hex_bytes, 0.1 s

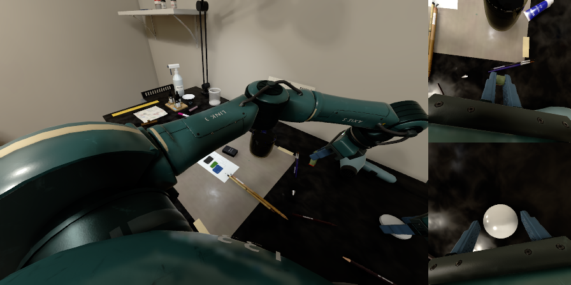R 531 450 151, -7 96 29, 97 0 24, 78. L 348 353 336, -26 90 35, 79 0 61, 14. Base. Head 46 41. Camera 476, 0 66 75, 100 0 0

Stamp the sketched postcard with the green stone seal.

80E8007D1800800800498800800800800800800FFF800800800800800
